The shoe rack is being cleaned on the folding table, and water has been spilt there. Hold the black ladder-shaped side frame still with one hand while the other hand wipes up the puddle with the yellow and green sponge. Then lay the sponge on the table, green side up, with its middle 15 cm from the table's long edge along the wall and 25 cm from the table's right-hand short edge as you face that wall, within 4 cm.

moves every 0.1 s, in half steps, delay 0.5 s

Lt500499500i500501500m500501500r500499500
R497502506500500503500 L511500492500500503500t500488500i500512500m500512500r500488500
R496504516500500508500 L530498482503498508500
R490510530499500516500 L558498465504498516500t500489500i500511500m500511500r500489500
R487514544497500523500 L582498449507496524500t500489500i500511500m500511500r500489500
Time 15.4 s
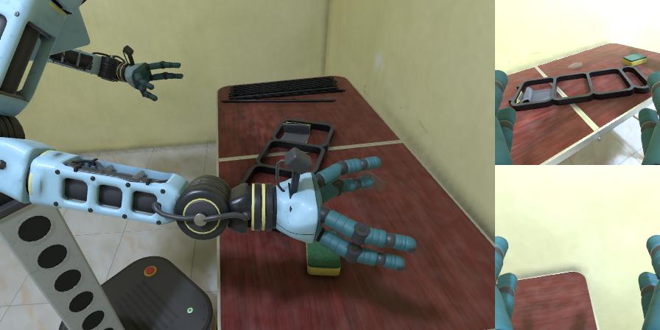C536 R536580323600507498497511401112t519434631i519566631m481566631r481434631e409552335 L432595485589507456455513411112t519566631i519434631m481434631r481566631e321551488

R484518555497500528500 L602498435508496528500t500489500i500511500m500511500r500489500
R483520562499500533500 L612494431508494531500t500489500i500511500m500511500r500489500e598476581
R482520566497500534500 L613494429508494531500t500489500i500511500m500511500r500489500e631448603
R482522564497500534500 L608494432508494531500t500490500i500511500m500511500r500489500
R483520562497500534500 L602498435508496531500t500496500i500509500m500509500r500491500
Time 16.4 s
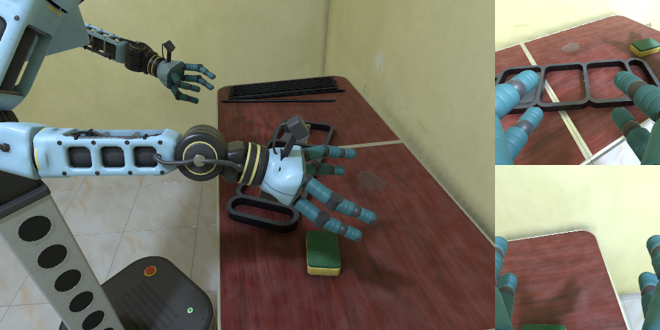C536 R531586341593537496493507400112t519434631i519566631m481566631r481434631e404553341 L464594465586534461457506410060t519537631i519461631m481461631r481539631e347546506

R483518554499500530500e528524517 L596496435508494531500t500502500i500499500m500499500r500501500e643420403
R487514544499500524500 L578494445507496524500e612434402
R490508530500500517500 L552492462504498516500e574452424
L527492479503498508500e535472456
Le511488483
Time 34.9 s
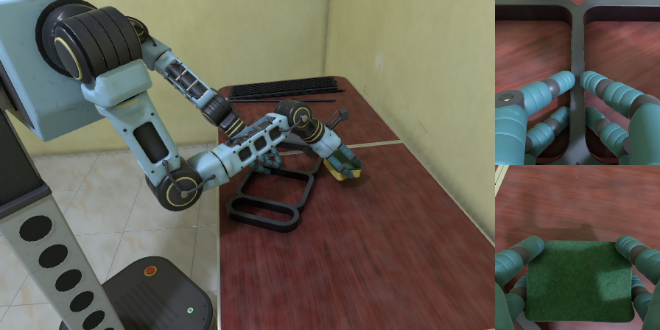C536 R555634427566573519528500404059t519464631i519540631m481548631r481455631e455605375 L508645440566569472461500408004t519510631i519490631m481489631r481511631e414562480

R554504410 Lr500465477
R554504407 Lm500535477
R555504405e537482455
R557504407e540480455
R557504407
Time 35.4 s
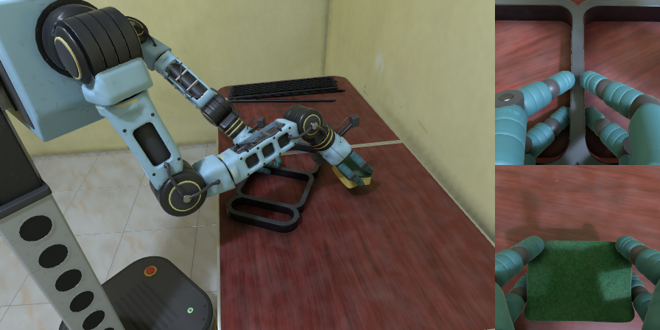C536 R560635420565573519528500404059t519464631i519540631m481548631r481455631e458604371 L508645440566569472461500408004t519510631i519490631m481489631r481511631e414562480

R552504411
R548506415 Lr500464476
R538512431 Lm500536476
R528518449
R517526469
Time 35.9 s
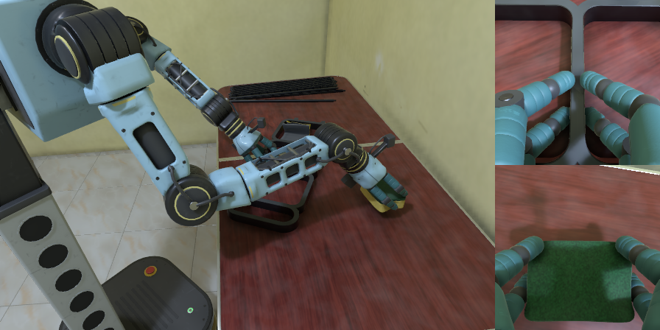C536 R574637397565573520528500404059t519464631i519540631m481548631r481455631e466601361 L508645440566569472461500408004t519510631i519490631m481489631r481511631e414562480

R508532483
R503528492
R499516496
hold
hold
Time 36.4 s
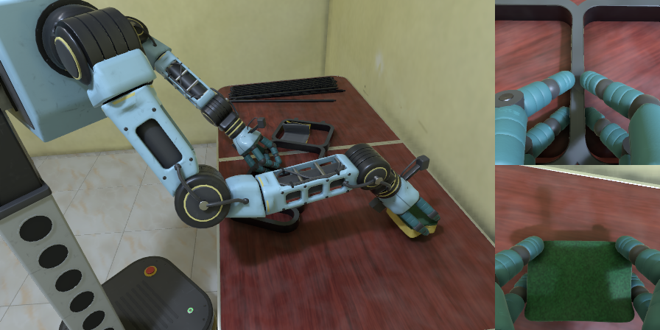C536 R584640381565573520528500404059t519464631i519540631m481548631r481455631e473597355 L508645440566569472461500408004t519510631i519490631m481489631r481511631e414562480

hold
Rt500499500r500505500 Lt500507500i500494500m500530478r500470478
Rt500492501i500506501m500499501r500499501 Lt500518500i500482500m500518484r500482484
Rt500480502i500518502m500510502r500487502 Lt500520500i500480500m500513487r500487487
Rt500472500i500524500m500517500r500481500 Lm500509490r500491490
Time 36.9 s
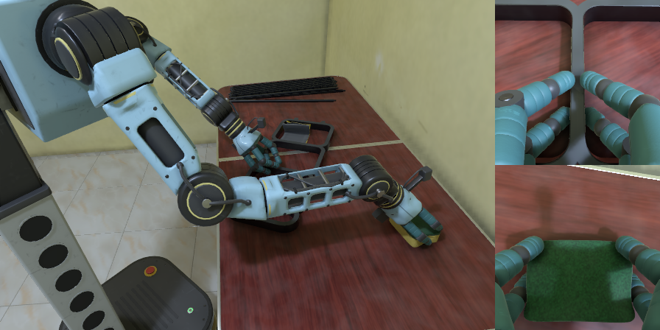C536 R585645380566573519528500404059t519464631i519540631m481548631r481455631e474596355 L508645440566569472461500408004t519510631i519490631m481489631r481511631e414562480

Rt500476498i500522499m500516499r500482499 Lm500506493r500494493
Lm500503496r500497496
Rt500496499i500506499m500504499r500495499 Lm500500499r500500499
Rm500501500 Lm500497501r500503501
Lm500494503r500506503
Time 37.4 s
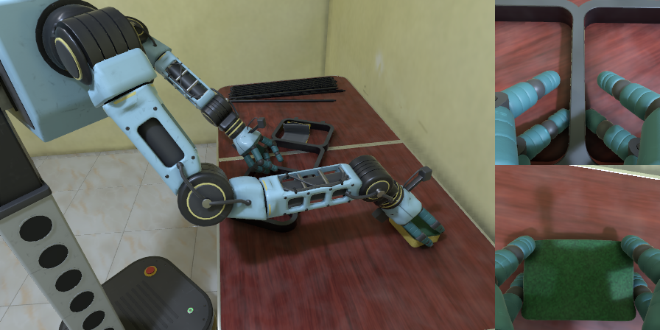C536 R585645380566573519528500404081t519452633i519549633m481554632r481447632e474596355 L508645440566569472461500408036t519527631i519475631m481488627r481512627e414562480

Lm500491503r500509503
R497496500 L497496500m500487504r500513504
R494480500 L493484501m500488504r500512504
R490460499 L490466501m500491503r500509503e489494528
R486436497 L484444504r500506502e482484544
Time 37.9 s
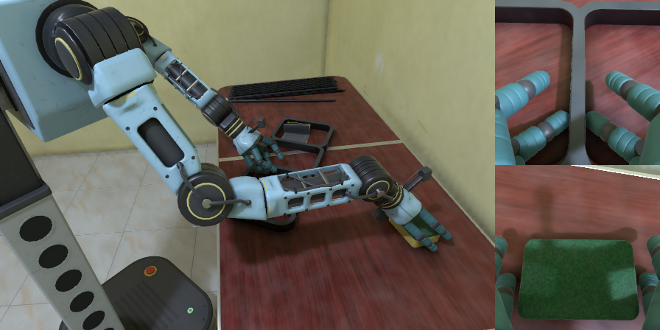C536 R585645380566573519528500404112t519434631i519566631m481566631r481433631e474596355 L508645440566569472461500408045t519531631i519469631m481486625r481514625e414562480

R477420500 L480428506m500497501r500503501
R460418508499498499500 L467422507500498500500
R443422520500496497500e463508475 L456422507500496500500
R426430531501494496500 L439426510499494501500
R418432537503492494500 L431430513499492499500
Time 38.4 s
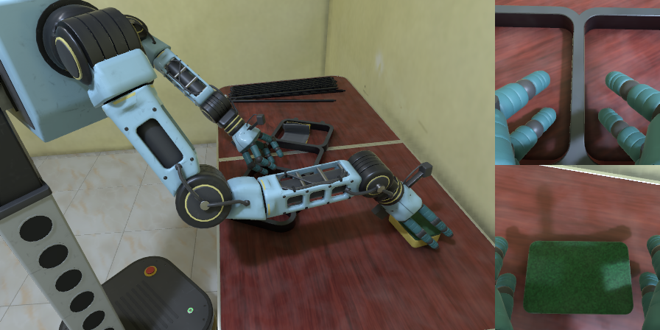C536 R584641380566573519528500404112t519434631i519566631m481566631r481434631e473596354 L507642440566570472461500408045t519531631i519469631m481471631r481528631e413561482

R415438540501492496500 L425434513499492499500e450478558
R419444538501492496500 L428440513500492500500
R434454532 L439452510499492501500
R449466525501496499500 L455464506499494501500
R470478516 L475480503
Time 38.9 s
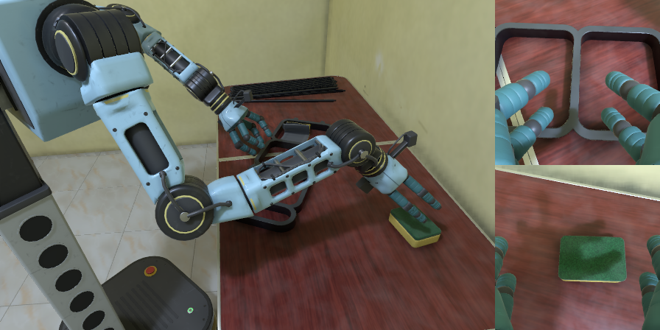C536 R573623383567572521530499405112t519434631i519566631m481566631r481434631e466598349 L498625442567570474464500407045t519531631i519469631m481470631r481530631e406556496

L486492500
L494498500
R497498500
hold
hold
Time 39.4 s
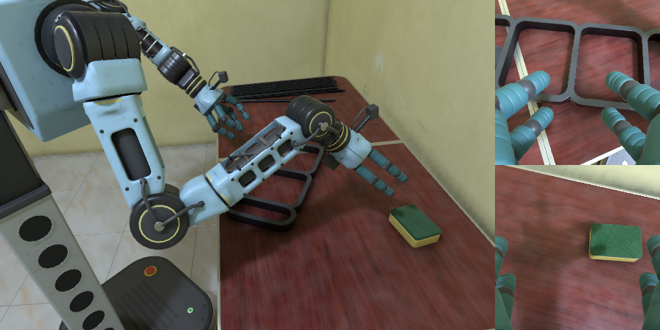C536 R558613390568569524534499406112t519434631i519566631m481566631r481434631e456600348 L485613445569569478470500405046t519531631i519469631m481470631r481530631e395552507

hold
hold
hold
hold
hold
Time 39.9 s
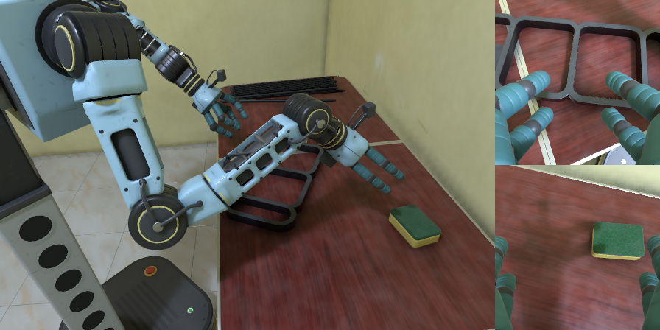C536 R558612391567570524535499406112t519434631i519566631m481566631r481434631e455601348 L484613445569569478470499405046t519531631i519469631m481470631r481530631e394552508

hold
hold
hold
hold
hold
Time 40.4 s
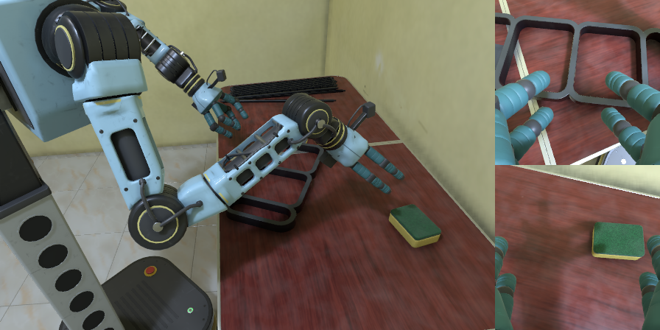C536 R558612391567570524535499406112t519434631i519566631m481566631r481434631e455601348 L484613445569569478470499405046t519531631i519469631m481470631r481530631e394552508

hold
hold
hold
hold
hold
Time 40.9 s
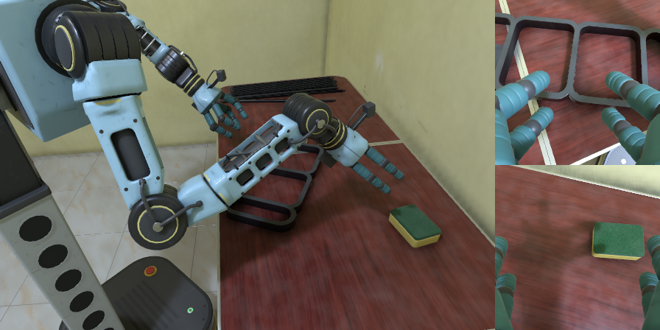C536 R558612391567570524535499406112t519434631i519566631m481566631r481434631e455601348 L484613445568569478470499405046t519531631i519469631m481470631r481530631e394552508

hold
hold
hold
hold
hold
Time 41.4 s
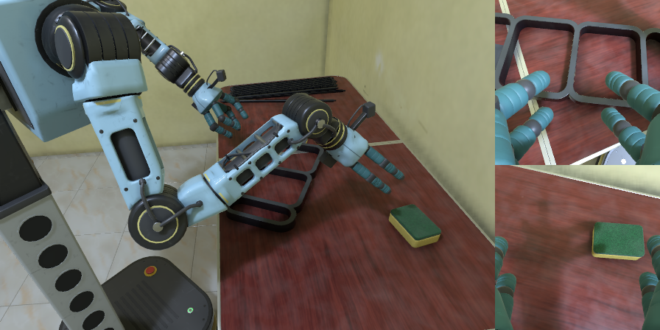C536 R558612391567570524535499406112t519434631i519566631m481566631r481434631e455601348 L484613445569569478470499405046t519531631i519469631m481470631r481530631e394552508

done
